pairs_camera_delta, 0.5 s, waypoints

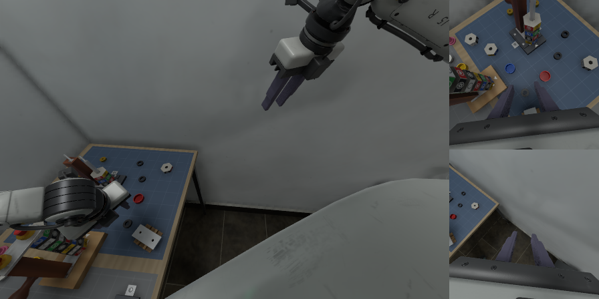R 138 -133 422, -15 37 92, 91 -32 28, 39. L -345 205 474, -31 46 83, 57 -61 55, 55. Base. Head -25 48. Camera 1360, 0 -67 -74

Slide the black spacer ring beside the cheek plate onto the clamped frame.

R: position x=+0 y=+0 z=+0 | L: position x=+8 y=+43 z=+34 rotation rx=-0.3 ry=+0.1 rz=-0.2 | base forward=+0 left=+0 turn_left=+0.0 | head pan=+0.1 tilt=+0.0
